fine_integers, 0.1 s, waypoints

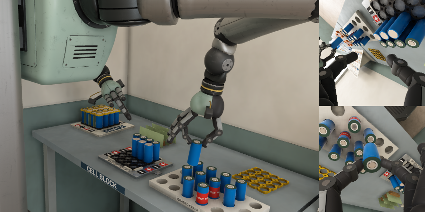R 369 -220 192, -2 18 -98, -64 75 15, 25, tips 0 -22 144, 23 79 145, 0 21 146, -23 78 145. L 438 151 176, -3 -79 -62, 73 41 -55, 47, tips 0 33 145, 23 -102 129, 0 -31 146, -23 -100 131. Base. Camera -371 -715 511, 73 64 -25, 67 -74 5
36862,-22028,19179,-10583,28980,2768,2542,0,-2215,14422,2303,7859,14492,0,2097,14595,-2303,7772,14469,43827,15130,17590,10335,23498,-11582,4669,0,3326,14463,2303,-10244,12905,0,-3113,14647,-2303,-10016,13136,0,0,0

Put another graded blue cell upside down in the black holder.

37770,-16522,19851,-10007,27141,6696,1114,0,309,13335,2303,7827,14508,0,-1700,12592,-2303,7780,14462,43267,16292,18755,9582,21479,-14330,4791,0,3425,14463,2303,-10243,12918,0,-3079,14639,-2303,-10371,12781,20,16,1
